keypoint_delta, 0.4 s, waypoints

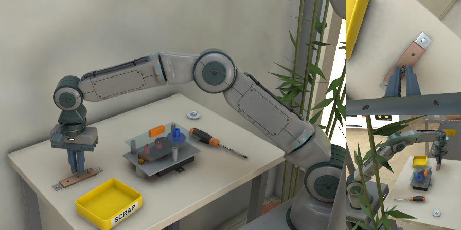R -236 732 1001, 1 100 0, -99 1 15, 8. Camera 1617, 1 49 87, 100 -2 0

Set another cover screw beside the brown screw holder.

R500510500491501500507501498
